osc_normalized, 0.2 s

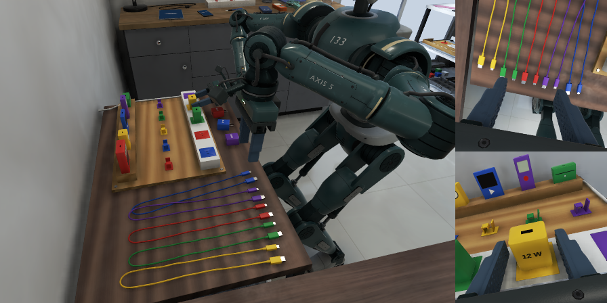R 501 -223 58, 97 -1 -26, -1 -100 0, 56. L 463 323 234, 10 0 -100, 0 -100 0, 56. Base. Camera 633 794 614, -20 -76 -62, -97 25 0

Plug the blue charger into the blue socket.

[-0.001, -0.005, 0.004, -0.003, -0.005, 0.001, 0.04, 0.000, 0.000, 0.000, 0.000, 0.000, 0.000, -0.02, 0.000, 0.000, 0.000]
